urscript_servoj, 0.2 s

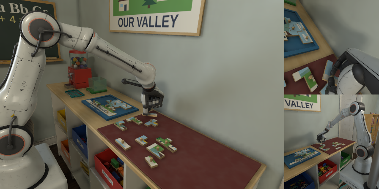R joints 11 14 104 25 45 -77, 661 -18 59, 0 -2 -100, 87 49 -1, 0, tips 24 52 154, 26 80 156, 9 63 89, -14 60 80, -31 59 72. Torso joints 355. Base. Camera 50 -639 479, 63 70 -33, 75 -65 5
servoj([0.1928, 0.2418, 1.8135, 0.4397, 0.7812, -1.3420])
rq_move(255)
set_thumb([0.024, 0.052, 0.154])
set_index([0.026, 0.080, 0.156])
set_middle([0.009, 0.063, 0.089])
set_ring([-0.014, 0.060, 0.080])
set_little([-0.031, 0.059, 0.072])
set_torso([0.355])
set_base([0.000, 0.000, 0.0000])

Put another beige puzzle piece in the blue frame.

servoj([0.1450, 0.2950, 1.7450, 0.4688, 0.9478, -1.5990])
rq_move(254)
set_thumb([0.025, 0.056, 0.152])
set_index([0.027, 0.075, 0.154])
set_middle([0.009, 0.063, 0.090])
set_little([-0.030, 0.059, 0.072])
